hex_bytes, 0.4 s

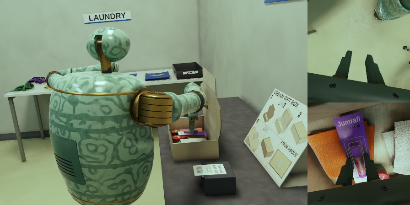R 150 582 1464, -9 100 -1, 2 -1 -100, 23. L -243 440 1532, 1 100 -1, -70 0 -71, 30. Base. Camera 638, -2 27 96, 100 8 0

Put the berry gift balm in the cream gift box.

8007FD82E80880880BCF7800800800800800800BB0800800800
